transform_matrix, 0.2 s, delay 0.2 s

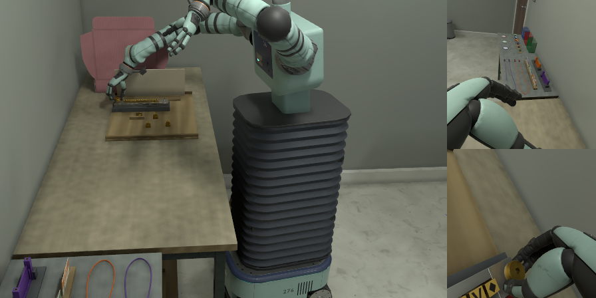R 605 -367 59, -1 0 -100, 96 27 -1, 18, tips 12 24 104, 17 56 105, 3 53 106. L 483 233 458, 76 -17 -63, -2 -97 24, 81, tips 13 10 103, 18 -89 104, 3 -89 105. Base. Camera 718 1663 860, -24 -85 -46, -96 26 2
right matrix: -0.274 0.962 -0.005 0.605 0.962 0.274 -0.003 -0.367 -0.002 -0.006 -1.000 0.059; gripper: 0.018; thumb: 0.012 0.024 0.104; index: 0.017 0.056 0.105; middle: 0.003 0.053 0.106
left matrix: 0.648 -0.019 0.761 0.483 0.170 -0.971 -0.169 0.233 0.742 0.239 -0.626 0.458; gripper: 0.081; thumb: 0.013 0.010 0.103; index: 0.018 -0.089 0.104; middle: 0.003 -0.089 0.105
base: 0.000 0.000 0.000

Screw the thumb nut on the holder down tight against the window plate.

right matrix: 0.440 0.898 -0.008 0.607 0.898 -0.439 0.005 -0.366 0.001 -0.009 -1.000 0.059; gripper: 0.004; thumb: 0.014 0.032 0.103; index: 0.017 0.051 0.104; middle: 0.003 0.051 0.105
left matrix: 0.649 -0.019 0.761 0.484 0.171 -0.970 -0.170 0.234 0.741 0.240 -0.627 0.458
